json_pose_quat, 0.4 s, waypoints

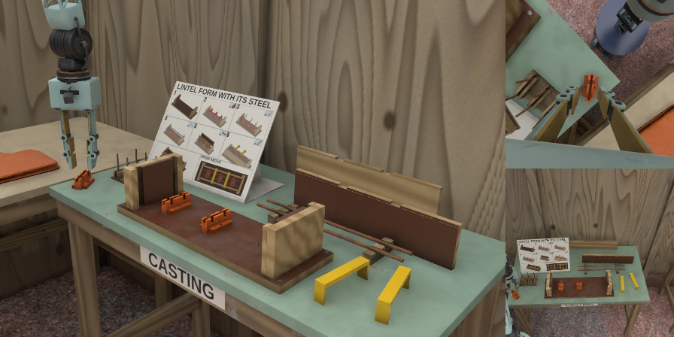R 502 82 927, -1 0 -100, -61 79 0, 44. Base. Camera -268 -1282 1462, 70 63 -35, 67 -74 2
{"arm": {"position": [0.502, 0.082, 0.927], "rotation": [0.005, 0.322, -0.947, 0.001], "gripper": 0.044}, "base": [0.000, 0.000, 0.000]}

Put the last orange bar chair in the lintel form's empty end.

{"arm": {"position": [0.501, 0.083, 0.888], "rotation": [0.002, 0.322, -0.947, -0.001]}}
